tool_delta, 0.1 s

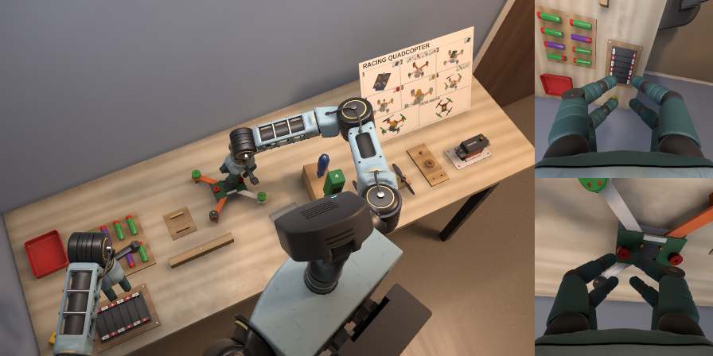R -50 1402 784, -9 99 14, -84 0 -55, 16, tips 19 -17 131, 19 16 131, -19 16 131, -19 -16 131. L -324 1206 371, 0 100 0, 59 0 -81, 16, tips 19 16 131, 19 -16 131, -19 -16 131, -19 16 131. Base. Camera 1477, 3 88 48, 100 -3 0

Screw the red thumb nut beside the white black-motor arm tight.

R500506499493500459499t500500500i500500500m500500500r500499500 L500500500500500500501t500500500i500500500m500500500r500500500 B500500500
